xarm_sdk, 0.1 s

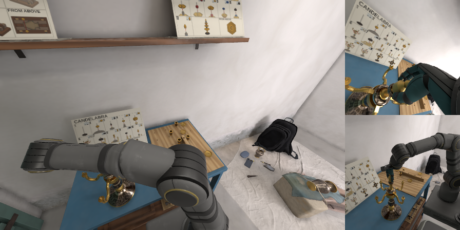R 368 292 289, 0 0 -100, 83 -56 0, 26, tips 11 19 105, 20 58 105, 5 57 105. Base. Camera 21 129 707, 76 -29 -59, -36 -93 0
arm.set_servo_cartesian([368.0, 292.4, 289.4, -179.8, 0.1, 55.8])
arm.set_gripper_position(275)
arm.move_thumb(11.0, 19.1, 104.6)
arm.move_index(19.8, 58.3, 105.0)
arm.move_middle(5.1, 57.2, 104.9)
base.move(0.0, 0.0, 0.0)

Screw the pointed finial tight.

arm.set_servo_cartesian([367.7, 292.4, 290.0, -179.8, 0.1, 91.3])
arm.set_gripper_position(298)
arm.move_thumb(10.6, 18.5, 104.6)
arm.move_index(19.9, 59.9, 105.1)
arm.move_middle(5.1, 58.7, 104.9)
base.move(0.0, 0.1, 0.0)
